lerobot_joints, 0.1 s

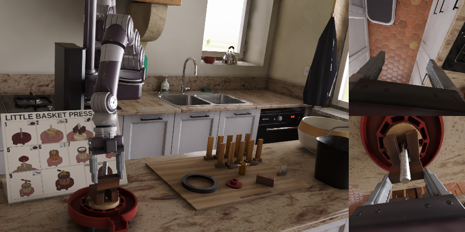R joints 122 63 -3 89 25 20 -55, -186 -640 152, 1 -25 -97, 100 1 1, 71. L joints 60 -6 25 123 0 39 -60, 190 414 353, 0 0 -100, 0 100 0, 94. Torso joints 993. Base. Camera -545 -1574 623, 50 82 -26, 86 -50 10
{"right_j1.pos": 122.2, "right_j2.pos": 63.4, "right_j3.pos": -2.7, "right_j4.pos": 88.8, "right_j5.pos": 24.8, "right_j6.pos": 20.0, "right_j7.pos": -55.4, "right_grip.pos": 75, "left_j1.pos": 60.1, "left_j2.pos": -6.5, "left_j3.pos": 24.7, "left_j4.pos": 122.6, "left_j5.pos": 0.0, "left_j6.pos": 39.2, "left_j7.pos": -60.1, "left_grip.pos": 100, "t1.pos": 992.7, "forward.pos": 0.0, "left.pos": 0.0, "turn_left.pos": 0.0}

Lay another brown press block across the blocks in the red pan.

{"right_j1.pos": 122.3, "right_j2.pos": 63.5, "right_j3.pos": -2.5, "right_j4.pos": 88.9, "right_j5.pos": 25.3, "right_j6.pos": 19.7, "right_j7.pos": -56.1, "right_grip.pos": 65, "left_j1.pos": 60.1, "left_j2.pos": -6.5, "left_j3.pos": 24.7, "left_j4.pos": 122.7, "left_j5.pos": 0.0, "left_j6.pos": 39.2, "left_j7.pos": -60.1, "left_grip.pos": 100, "t1.pos": 992.7, "forward.pos": -0.1, "left.pos": 0.0, "turn_left.pos": 0.0}
